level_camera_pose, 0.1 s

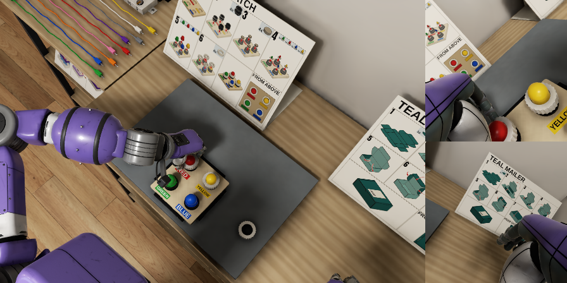R 180 719 17, 0 100 0, 77 0 63, 96, tips 15 -12 123, 21 106 124, 4 106 125, -13 107 122. L -62 917 368, -1 100 0, -81 -1 -58, 24, tips 16 -19 124, 15 -72 126, 7 -44 63, -10 -42 56. Base. Camera 987, 0 91 42, 100 0 0
R545680254500600500577500563096t500500500i500500500m500500500r500500500 L484729342499600500419499442024t500500500i500500500m500500500r500500500 B500500500

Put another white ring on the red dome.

L485729342500600500403500477009t500489498i502511498
